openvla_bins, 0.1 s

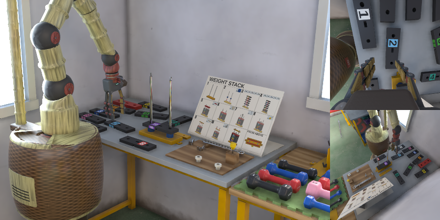R -235 13 2406, 7 93 36, 67 -31 67, 67. Base. Camera 1562, 1 -95 -30

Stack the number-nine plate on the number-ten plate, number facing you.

114 124 144 128 128 128 130 128 128 128
